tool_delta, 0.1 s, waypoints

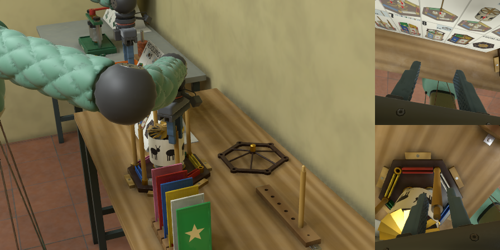R -67 739 1480, 0 100 0, -46 0 -89, 29. L -235 648 1924, 0 100 0, 33 0 -94, 50. Base. Camera 920, -2 43 90, 100 4 0

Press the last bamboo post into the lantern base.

R500500462500500500500 L499499500500500500500 B499500500
